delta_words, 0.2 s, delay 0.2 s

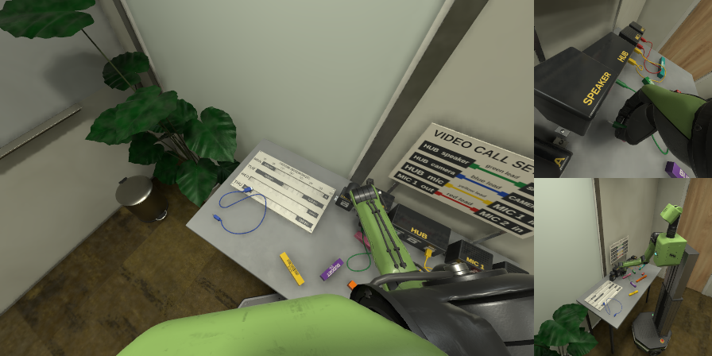R 363 803 299, -10 98 17, 80 18 -57, 7, tips 15 35 124, 23 57 125, 7 56 125, -10 41 57. Base. Head -9 57. Camera 845, 0 84 54, 100 0 0

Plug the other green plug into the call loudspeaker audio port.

R left 20 down 1 near 34 tipaway 12 tipleft 1 close 7t501512496i499495498m499493497r500500499 B500500500 E501500
